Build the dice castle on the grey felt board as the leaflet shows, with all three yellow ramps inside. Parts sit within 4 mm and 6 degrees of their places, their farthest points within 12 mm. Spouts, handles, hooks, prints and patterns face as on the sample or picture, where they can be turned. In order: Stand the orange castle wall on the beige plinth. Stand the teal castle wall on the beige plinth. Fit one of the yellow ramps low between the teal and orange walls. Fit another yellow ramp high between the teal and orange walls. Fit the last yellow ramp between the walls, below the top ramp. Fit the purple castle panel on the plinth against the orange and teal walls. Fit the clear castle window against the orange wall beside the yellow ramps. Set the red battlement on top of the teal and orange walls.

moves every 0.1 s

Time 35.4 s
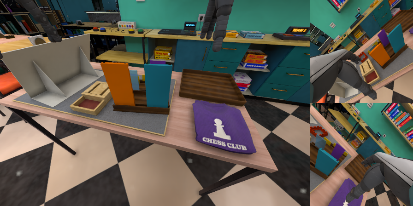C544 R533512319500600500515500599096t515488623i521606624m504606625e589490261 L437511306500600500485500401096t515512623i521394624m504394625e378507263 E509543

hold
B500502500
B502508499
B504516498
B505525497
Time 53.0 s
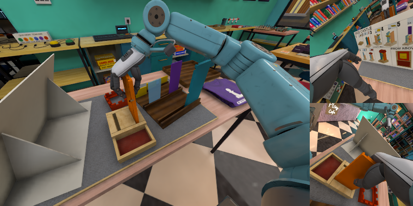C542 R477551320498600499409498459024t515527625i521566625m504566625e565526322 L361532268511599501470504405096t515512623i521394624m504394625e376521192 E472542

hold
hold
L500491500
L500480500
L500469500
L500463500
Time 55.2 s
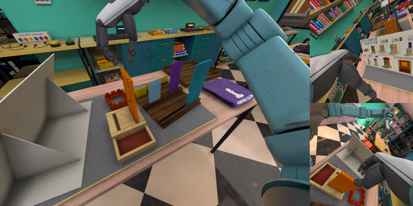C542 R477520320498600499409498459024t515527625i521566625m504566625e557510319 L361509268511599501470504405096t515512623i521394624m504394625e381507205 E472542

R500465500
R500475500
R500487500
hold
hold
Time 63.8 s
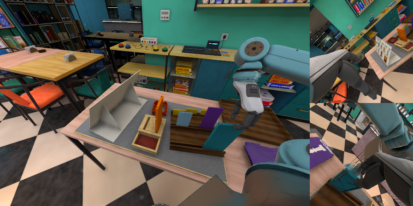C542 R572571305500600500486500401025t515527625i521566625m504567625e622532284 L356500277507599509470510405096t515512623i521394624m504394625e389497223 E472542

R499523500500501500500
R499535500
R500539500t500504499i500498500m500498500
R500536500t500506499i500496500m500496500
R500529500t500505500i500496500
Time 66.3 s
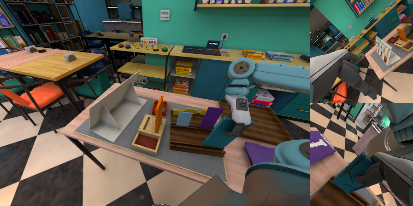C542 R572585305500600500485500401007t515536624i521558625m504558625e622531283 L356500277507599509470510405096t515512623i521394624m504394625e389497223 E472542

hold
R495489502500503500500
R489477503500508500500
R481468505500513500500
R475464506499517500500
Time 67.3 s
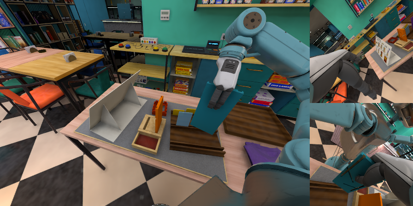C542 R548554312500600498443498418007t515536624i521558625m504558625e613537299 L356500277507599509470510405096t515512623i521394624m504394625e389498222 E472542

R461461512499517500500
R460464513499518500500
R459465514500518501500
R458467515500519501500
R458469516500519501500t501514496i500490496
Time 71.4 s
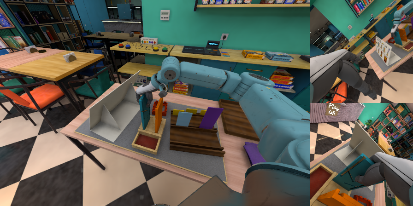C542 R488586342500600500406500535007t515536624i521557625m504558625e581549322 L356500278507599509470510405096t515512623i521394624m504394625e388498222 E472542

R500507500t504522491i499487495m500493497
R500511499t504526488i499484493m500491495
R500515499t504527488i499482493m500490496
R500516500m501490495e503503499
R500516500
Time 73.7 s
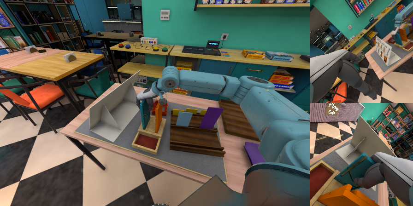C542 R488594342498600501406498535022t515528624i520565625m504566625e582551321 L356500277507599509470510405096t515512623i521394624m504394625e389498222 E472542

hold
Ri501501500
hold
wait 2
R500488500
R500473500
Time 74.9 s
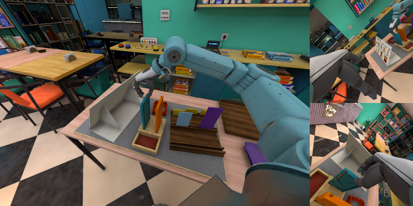C542 R489569342498600502407498537019t515530624i521564625m504565625e581542323 L356500277507599509470510405096t515512623i521394624m504394625e389498223 E472542

R519486507500512499500t501511497i500494498m500497499e513489495
R527494510499516499500t500501500i500499500m501500500
R533498512499519499500t500496501i500502501m500500501
R539502514499519498500m500501501
R543507515499519498500
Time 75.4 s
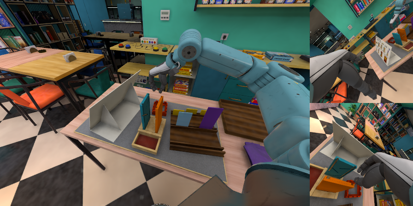C542 R505567348501600500423500563018t515531624i521563626m504564625e591539319 L356500278507599509470510405096t515512623i521394624m504394625e388498222 E472542

R547512516498519498500
R549515516498519499500
R549520517498519499500
R548523517499519498500
R546527516499519498500
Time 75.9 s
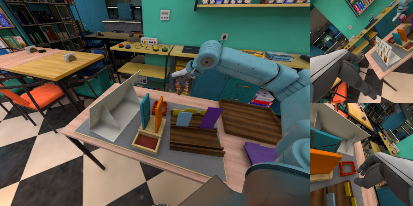C542 R530576356503600497449504586018t515530624i521563626m504564625e606540307 L356500278507599509470510405096t515512623i521394624m504394625e388498222 E472542

R544530515499519499500
R542533514498519499500
R540536514498519499500
R536537513499519499500
R532537511499519499500
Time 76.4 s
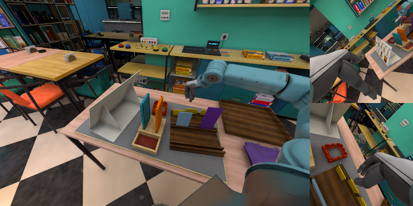C542 R551594363502600493481507598018t515530624i521563626m504564625e613541299 L356500278507599509470510405096t515512623i521394624m504394625e388498222 E472542

R527536509498519500500
R523535508498519500500
R516530506499516500500
R511525504499513499500
R507519502500509500500
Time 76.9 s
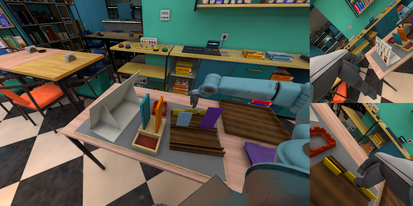C542 R560610366500599490509510599018t515530624i521563626m504564625e613543299 L356500278507599509470510405096t515512623i521394624m504394625e388498222 E472542

R504514501500505500500
R502508500500502500500
R500504500
hold
hold
hold
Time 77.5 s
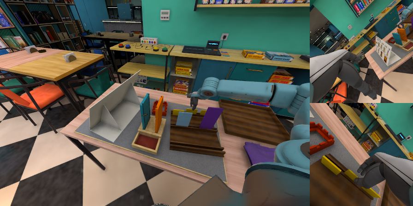C542 R561613366499599490512510599018t515530624i521563626m504564625e612545300 L356500278507599509470510405096t515512623i521394624m504394625e388498222 E472542

R500510501499501500500
R501520502499502500500t500502500i500497500m500497500
R501522502499502500500t500505500i500494500m500495500
R501516501m500495500
R500508500t500504500i500494500m500495500
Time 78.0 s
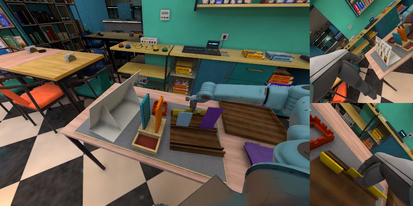C542 R561621367499599488515512598010t515534624i521559626m504560626e610547302 L356500278507599509470510405096t515512623i521394624m504394625e388498222 E472542

Rt500504500i500494500m500495500
Rt500504500i500494500m500495500
Rt500504500i500495499m500494499
Rt500501500i500497499m500499500
Rt500506498i500495498m500499499
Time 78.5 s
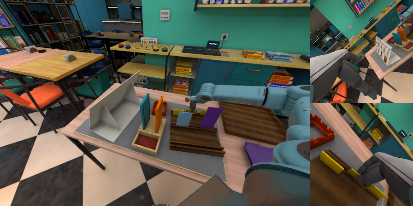C542 R561621367499599488515512598003t515536625i521553626m504554626e610547302 L356500278507599509470510405096t515512623i521394624m504394625e388498222 E472542

R500497500t501510496i499493497
R500492500t501511496m500498498
R500486500t501511496i499491497m500496498
R500483500
R500483500
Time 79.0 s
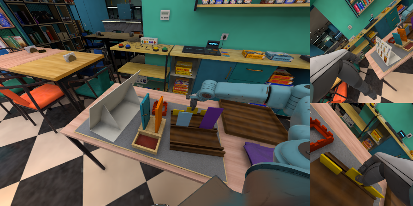C542 R561617367499599489515511598000t515538624i521553626m504554625e611546301 L356500278507599509470510405096t515512623i521394624m504394625e388498222 E472542

R500486500
R500491500
hold
hold
hold
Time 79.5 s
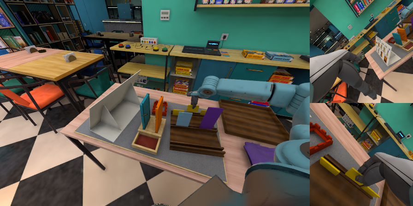C542 R561613367499599488515512598000t515538624i521553626m504554625e612545301 L356500278507599509470510405096t515512623i521394624m504394625e388498222 E472542

R495492504497501501500e495496507
R489484507493502501500e489498513
R479478512488504502500
R470478513484505502500
R459477513484505503500
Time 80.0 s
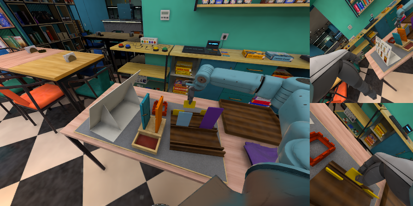C542 R553605371495596473519527594000t515538624i521553626m504554625e604545309 L356500277507599509470510405096t515512623i521394624m504394625e389497223 E472542

R453479509484504503500
R450484505485504503500
R449488501485504503500
R449492495486504503500
R449495491486504503500
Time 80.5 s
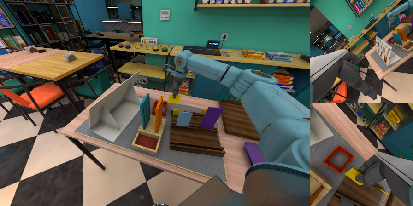C542 R527596371487585449523553582000t515538624i521553626m504554625e579546323 L356500277507599509470510405096t515512623i521394624m504394625e389497223 E472542

R451499487486505504500
R454502484486505505500e463502508
R464505483487504504500e472503504
R474506485489503503500e480504502
R484507488493502503500
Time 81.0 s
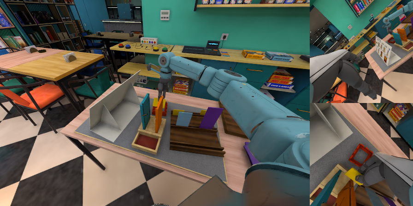C542 R506597363477569431524572565000t515538624i521553626m504554625e562548327 L356500278507599509470510405096t515512623i521394624m504394625e389498223 E472542

R490506492496502502500
R495504495498501501500
hold
hold
hold
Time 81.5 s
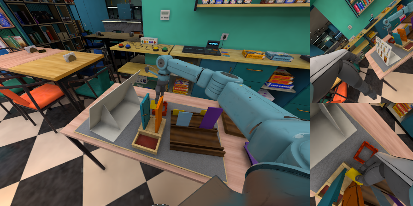C542 R503598361475566429524575562000t515538624i521553626m504554625e561549327 L356500277507599509470510405096t515512623i521394624m504394625e389498222 E472542

R501501499501499503500
R501501498501499505500
R500503497
R498504496
R498505495
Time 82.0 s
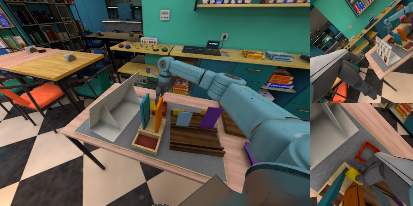C542 R503600359473566429520576562000t515538624i521553626m504554625e564551327 L356500277507599509470510405096t515512623i521394624m504394625e389498223 E472542

R499504495
R499504495
R499504496
hold
R499501499
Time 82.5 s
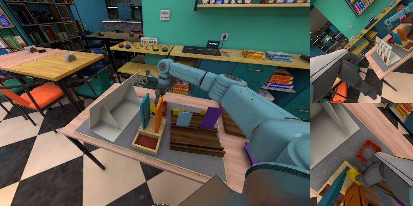C542 R502601357473566430520575562000t515538624i521553626m504554625e565552326 L356500277507599509470510405096t515512623i521394624m504394625e389498223 E472542

hold
hold
hold
R498506494500499500500
R495511487499498500500t501509497i499490496m500497499
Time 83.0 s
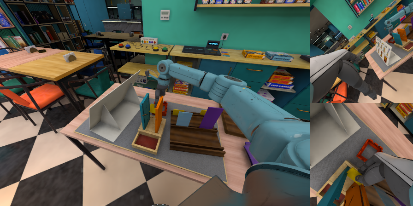C542 R501603356473566429520576563000t515538624i521553626m504554625e565552326 L356500277507599509470510405096t515512623i521394624m504394625e389498222 E472542

R494515483499498500500
R494515482
R495515483
R495513485
R496510489
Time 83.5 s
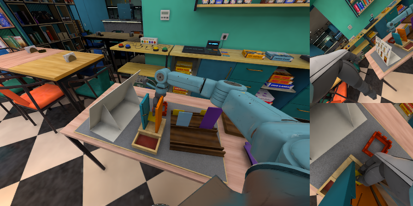C542 R499610347474565428519576562000t515538624i521553626m504554625e567557325 L356500277507599509470510405096t515512623i521394624m504394625e389498223 E472542

R498506493t500507498i500493497m501498499
R499503496t500503499i500498499m500499500
Rt500499500i500501500m500501500
Rt500499500
Rt500498500i500502500m500502500
R500500500t500498500i500502500m500503500
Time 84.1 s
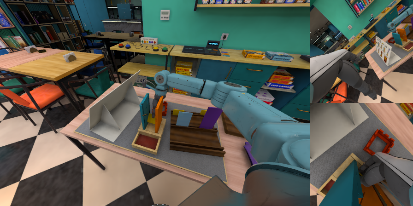C542 R498611346474565428519576562004t515536624i521555626m504555625e568558324 L356500277507599509470510405096t515512623i521394624m504394625e389498223 E472542

Rt500495500i500506500m500506500
Rt500496500i500506499
Rt500498500
Ri500502500
hold
hold
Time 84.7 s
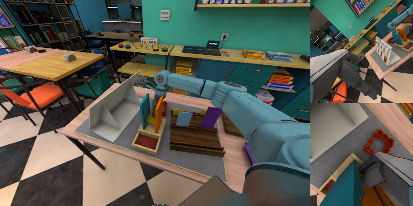C542 R498611346474565428519576562014t515532624i521561626m504561625e568558324 L356500277507599509470510405096t515512623i521394624m504394625e389498223 E472542

R503492509
R506483519t500498500i500502500m500503500
R510476528
R513473530502499499500i500502500
R520476524507498497500
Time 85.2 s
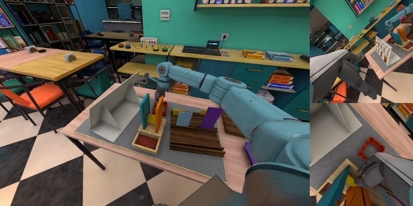C542 R502603356475566429519575563018t515530624i521563626m504564625e565553326 L356500277507599509470510405096t515512623i521394624m504394625e389498222 E472542

R526482515513497495500
R535488509516497495500e535487494
R540492506518497495500
R542496503518496494500
R541500501518496494500
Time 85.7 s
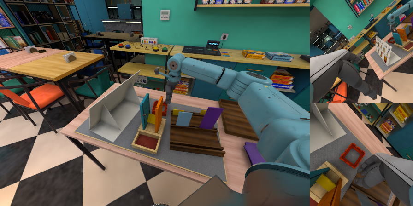C542 R520597362485585449521553582019t515530624i521564626m504564625e582547322 L356500277507599509470510405096t515512623i521394624m504394625e389498222 E472542

R539505500518497495500
R535508499518497495500
R528511499519496495500
R522514500519496495500
R515516500518497496500
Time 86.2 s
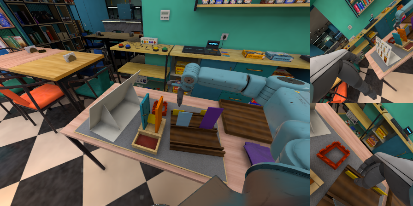C542 R537602363496598480518520596019t515530624i521564626m504564625e599547312 L356500277507599509470510405096t515512623i521394624m504394625e389498223 E472542

R509517500517497496500
R503517500516497497500
R499517500513497498500
R497515501507499499500
R496513501
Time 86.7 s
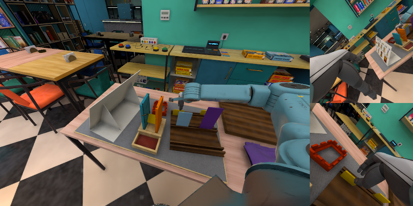C542 R539611364501600504514496599019t515530624i521564626m504564625e602550309 L356500277507599509470510405096t515512623i521394624m504394625e389498222 E472542

R497508501
R499504501
hold
hold
hold
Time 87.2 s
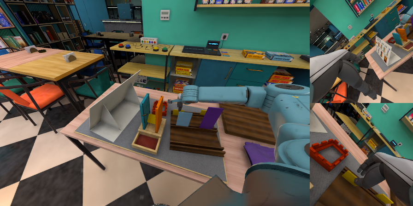C542 R539613364501600504515496599019t515530624i521564626m504564625e601551310 L356500277507599509470510405096t515512623i521394624m504394625e389498222 E472542

R501508501
R502515502
R502517502
R501515501t500502500i500496500m500497500
R500512500t500504500i500494500m500495500
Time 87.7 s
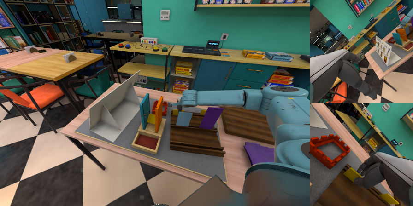C542 R539620365501600504515496599016t515531624i521562626m504563625e601553310 L356500277507599509470510405096t515512623i521394624m504394625e389498222 E472542

R499509500i500494500m500495500e498500502
R500505500t500504501i500493500m500494500
Rt500504501i500494500m500494500
Rt500504500i500493499m500494500
Rt500506499m500494499
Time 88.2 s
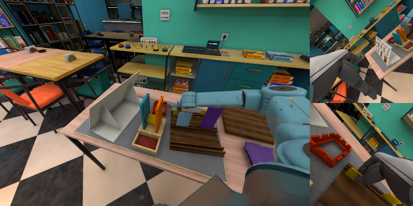C542 R539622365501600504515496599003t515536625i521553626m504554626e600553311 L356500277507599509470510405096t515512623i521394624m504394625e389497223 E472542

Rt500504499i500497499m500499499
Rt501508498i499496499m501499499
R500496500t501512496i499493497m501498498
R500492500t501512496i499492497
R500487500
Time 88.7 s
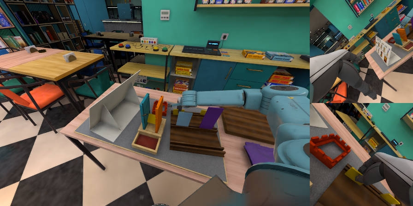C542 R539619365501600504515496599000t515538625i521553626m504554625e600552310 L356500277507599509470510405096t515512623i521394624m504394625e389497223 E472542

R500483500
R499483500
R500486500m500496499
R500491500
hold
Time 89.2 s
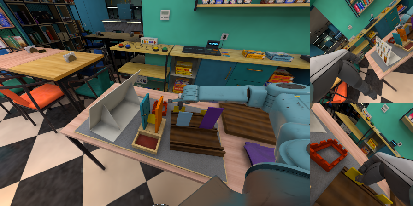C542 R539613365501600504515496599000t515538625i521553626m504554626e601550310 L356500277507599509470510405096t515512623i521394624m504394625e389497223 E472542

hold
hold
R500488500
R500475501498501501500
R499462504494502501500
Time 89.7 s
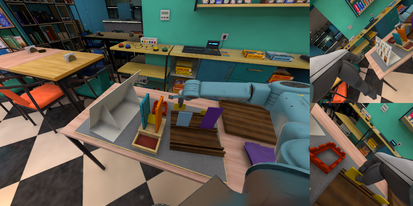C542 R539606365500600502516498599000t515538625i521553626m504554626e602549310 L356500277507599509470510405096t515512623i521394624m504394625e389497223 E472542

R496455507490503501500
R492456509486504502500
R488461509483504503500e478487517
R483468509482504503500
R478473507482504503500
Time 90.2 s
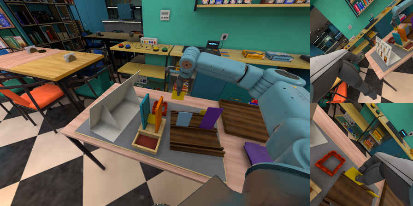C542 R533586369495597475522525594000t515538625i521553626m504554626e593543317 L356500278507599509470510405096t515512623i521394624m504394625e388498222 E472542

R473478504482504504500
R469480501483505504500
R465482497483505504500
R463483494483504504500
R464485492483504505500e462490510
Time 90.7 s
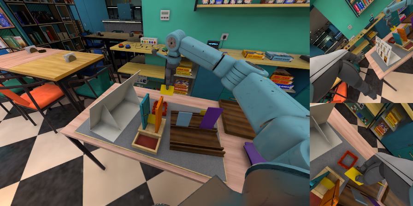C542 R515576366485583447525555580000t515538625i521553626m504554626e573540326 L356500278507599509470510405096t515512623i521394624m504394625e388498222 E472542

R467488490484504505500e467487507
R474492490487504504500e474490505
R481495491489503503500e482493502
R488499492492502503500e491496501
R492500494495502502500e497497500
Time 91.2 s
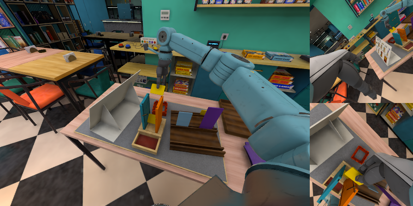C542 R504572361477570432525572565000t515538625i521553626m504554626e561535328 L356500278507599509470510405096t515512623i521394624m504394625e389498222 E472542

R496501496498501501500
R498501498
hold
hold
hold
R500501500500499500500
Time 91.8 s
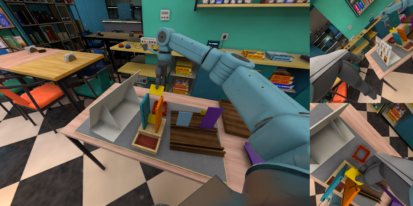C542 R503572360476569431525572564000t515538625i521553626m504554626e561535328 L356500277507599509470510405096t515512623i521394624m504394625e389497223 E472542

R500502499499498500500
R499504497499498500500
R499504496
R499504495
R499504495
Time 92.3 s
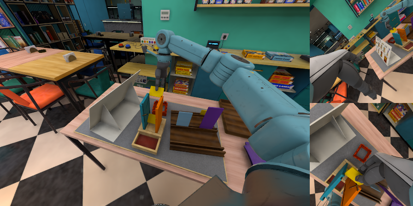C542 R503574358478568430524573564000t515538625i521553626m504554626e561536328 L356500277507599509470510405096t515512623i521394624m504394625e389497223 E472542

R498505495
R498504496
R499502497
hold
hold
hold
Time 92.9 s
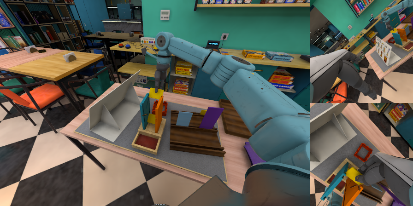C542 R502575357478568430524573564000t515538625i521553626m504554626e562537328 L356500277507599509470510405096t515512623i521394624m504394625e389497223 E472542

R498506494500499500500
R496511487501498500500
R494515483
R494515482
R495515483
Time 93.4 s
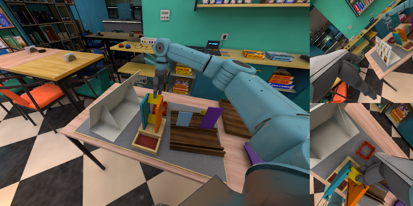C542 R500580351479569431523572565000t515538625i521553626m504554626e565540327 L356500277507599509470510405096t515512623i521394624m504394625e389497223 E472542

R496513486
R497509490
R497506493t501508498i500494498m500497499
R498503496t500503499i500498499m500499499
Rt500499500i500501500m500501500
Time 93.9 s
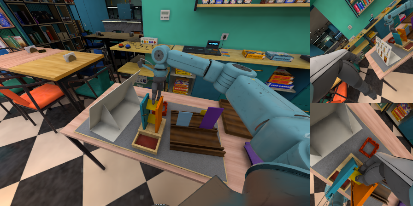C542 R499585346479569431523572565001t515537625i521553626m504554626e567542327 L356500277507599509470510405096t515512623i521394624m504394625e389497223 E472542

Rt500499500m500502500
Rt500498500i500502500m500502500
Rt500498500i500502500m500503500
Rt500495500i500507500m500506500
Rt500496500i500507500
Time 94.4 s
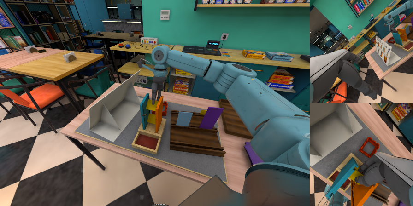C542 R499585346479569431523573565008t515534625i521556626m504558626e567542327 L356500277507599509470510405096t515512623i521394624m504394625e389497223 E472542

Rt500498500
hold
hold
hold
R503492510
R507483520t500499500i500501500m500501500
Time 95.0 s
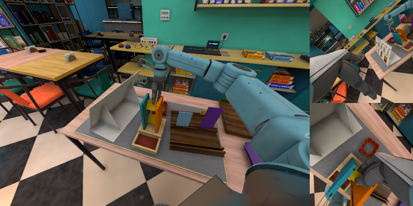C542 R499584347479569431523573565015t515532625i521562626m504561626e566542327 L356500277507599509470510405096t515512623i521394624m504394625e389497223 E472542

R510477527t500498500i500502500m500502500
R513478527501499500500
R522486523506498499500
R533496518510497497500e522492496
R545506514511497497500
